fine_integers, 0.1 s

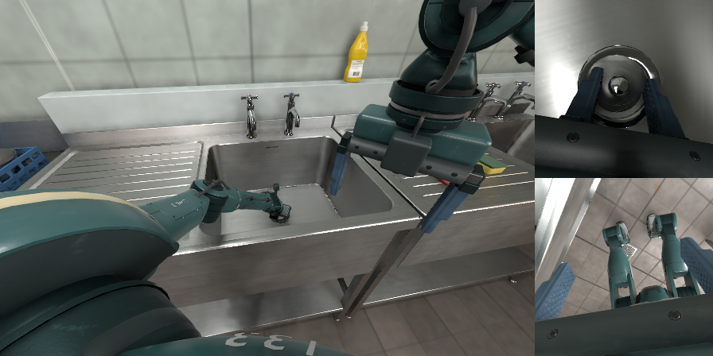R 351 36 1125, 0 0 -100, 0 -100 0, 110. L 633 355 640, 54 11 -83, 23 -97 2, 42. Camera 100 49 1323, 64 45 -62, 58 -82 0
35060,3638,112537,-31409,16,-1,11000,63345,35474,63999,-29398,-3527,-8908,4221

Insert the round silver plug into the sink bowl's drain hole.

35066,3658,112537,-31412,16,-2,11000,62904,35409,65600,-29410,-3544,-8887,4227
